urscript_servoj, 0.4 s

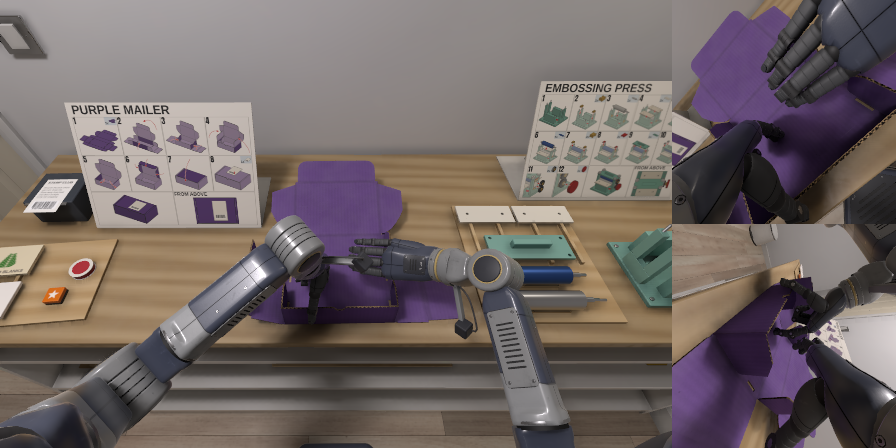R joints 62 14 -64 97 57 -65 -106, 502 -116 60, 66 10 -74, -4 99 10, 96, tips 15 -36 107, 21 130 107, 4 131 108, -12 131 105, -30 124 84. L joints 22 35 -68 94 21 -92 42, 434 39 36, -31 4 -95, -94 13 32, 96, tips 15 12 122, 23 -105 124, 6 -107 125, -10 -40 66, -21 -39 60. Torso joints 601. Base. Head 0 50. Camera 107 -1 658, 64 0 -76, 0 -100 0
servoj([1.0793, 0.2434, -1.1147, 1.6913, 1.0026, -1.1377, -1.8490]) # right
rq_move(0) # right
set_thumb([0.015, -0.036, 0.107]) # right
set_index([0.021, 0.130, 0.107]) # right
set_middle([0.004, 0.131, 0.108]) # right
set_ring([-0.012, 0.131, 0.105]) # right
set_little([-0.030, 0.124, 0.084]) # right
servoj([0.3838, 0.6058, -1.1783, 1.6396, 0.3589, -1.6090, 0.7281]) # left
rq_move(0) # left
set_thumb([0.015, 0.012, 0.122]) # left
set_index([0.023, -0.105, 0.124]) # left
set_middle([0.006, -0.107, 0.125]) # left
set_ring([-0.010, -0.040, 0.066]) # left
set_little([-0.021, -0.039, 0.060]) # left
set_torso([0.601])
set_base([0.000, 0.000, 0.0000])
set_head([0.0000, 0.8711])

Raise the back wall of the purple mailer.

servoj([1.1136, 0.3168, -1.1107, 1.8443, 1.0291, -1.2522, -1.6718]) # right
set_little([-0.030, 0.125, 0.083]) # right
servoj([0.3770, 0.6051, -1.1763, 1.6120, 0.3639, -1.6049, 0.7302]) # left
set_thumb([0.016, 0.008, 0.123]) # left
set_index([0.023, -0.106, 0.124]) # left
set_middle([0.005, -0.107, 0.126]) # left
set_ring([-0.010, -0.040, 0.065]) # left
set_little([-0.021, -0.039, 0.059]) # left
set_torso([0.600])
set_base([0.000, 0.000, 0.0002])
